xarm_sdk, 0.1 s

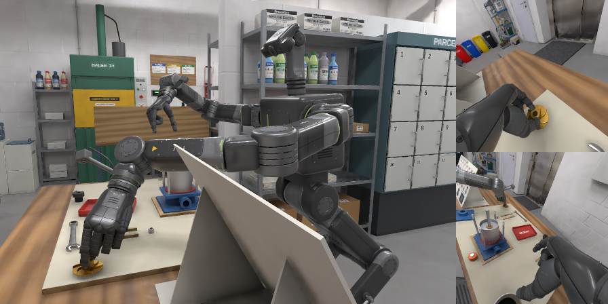R 438 -253 232, -17 30 -94, 86 50 0, 57, tips 15 -2 124, 15 96 125, 6 44 74, -10 40 66, -21 40 59. L 688 328 38, 28 -8 -96, -30 -95 -1, 7, tips 15 -32 124, 16 -64 125, 6 -44 64, -10 -41 58, -21 -41 52. Base. Camera 647 971 343, -35 -92 -16, -93 36 1
right.set_servo_cartesian([437.8, -252.8, 231.5, 179.9, -20.1, 120.2])
right.set_gripper_position(505)
right.move_thumb(15.4, -2.2, 124.5)
right.move_index(15.0, 95.7, 125.2)
right.move_middle(6.4, 43.8, 74.0)
right.move_ring(-10.2, 39.9, 65.8)
right.move_little(-21.3, 39.6, 59.1)
left.set_servo_cartesian([688.5, 328.1, 37.8, -179.2, -16.8, -17.9])
left.set_gripper_position(59)
left.move_thumb(15.1, -32.1, 124.1)
left.move_index(15.8, -63.7, 125.1)
left.move_middle(6.3, -43.8, 64.3)
left.move_ring(-9.6, -40.7, 57.7)
left.move_little(-21.5, -40.5, 52.2)
base.move(0.0, 0.0, 0.0)

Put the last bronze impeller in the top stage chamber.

right.set_servo_cartesian([437.5, -252.9, 231.8, 179.9, -20.1, 120.2])
right.move_thumb(15.5, -1.9, 124.5)
right.move_index(15.0, 95.2, 125.1)
right.move_middle(6.4, 43.8, 74.1)
right.move_ring(-10.3, 39.8, 65.8)
right.move_little(-21.3, 39.7, 58.6)
left.set_servo_cartesian([684.9, 325.1, 60.6, -178.7, -16.9, -18.5])
left.set_gripper_position(0)
left.move_thumb(16.1, -36.1, 123.1)
left.move_index(15.8, -59.7, 124.1)
left.move_middle(6.3, -44.8, 64.3)
left.move_ring(-10.6, -42.7, 56.7)
left.move_little(-21.2, -40.6, 52.1)
base.move(0.1, 0.2, 0.0)
